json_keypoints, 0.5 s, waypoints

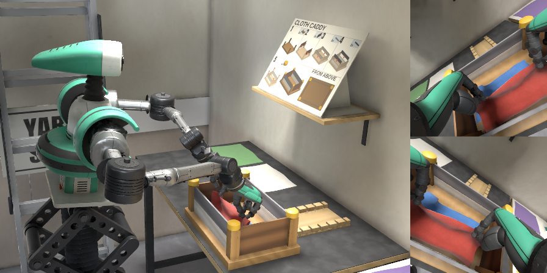R 424 -372 919, -7 12 -99, 100 0 -7, 0, tips 13 46 120, 22 42 123, 7 57 123, -10 43 56, -22 41 51. L 424 -205 920, -5 -11 -99, -100 1 5, 0, tips 13 -49 118, 22 -41 122, 5 -55 122, -10 -43 56, -22 -42 51. Base. Camera -215 -1569 1660, 37 87 -34, 92 -38 2
{"right": {"points": [432.0, -386.0, 1038.2, 414.1, -372.1, 920.0, 434.1, -372.0, 918.7], "thumb": [12.9, 46.1, 120.2], "index": [22.0, 41.9, 122.6], "middle": [7.4, 57.3, 122.8], "ring": [-10.4, 42.8, 55.9], "little": [-21.7, 41.4, 50.8]}, "left": {"points": [429.8, -190.9, 1039.2, 413.8, -204.6, 920.6, 433.8, -204.7, 919.6], "thumb": [12.8, -48.9, 117.9], "index": [22.0, -41.3, 122.2], "middle": [4.9, -55.2, 121.6], "ring": [-10.1, -43.1, 55.8], "little": [-21.9, -41.9, 50.8]}, "base": [0.0, 0.0, 0.000]}

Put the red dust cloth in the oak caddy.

{"right": {"points": [455.3, -385.5, 1018.7, 436.0, -372.1, 900.6, 456.0, -372.0, 899.0], "thumb": [19.4, 71.4, 105.8], "index": [16.9, 29.1, 115.4], "middle": [5.7, 44.7, 116.6], "ring": [-10.6, 43.1, 55.7], "little": [-21.2, 40.9, 51.2]}, "left": {"points": [452.0, -190.6, 1019.8, 434.5, -204.1, 901.4, 454.5, -204.2, 900.1], "thumb": [18.5, -67.0, 107.5], "index": [16.7, -29.6, 115.5], "middle": [4.9, -46.9, 117.6], "ring": [-10.2, -43.4, 55.6], "little": [-21.5, -41.6, 51.2]}, "base": [-0.1, -0.2, 0.000]}
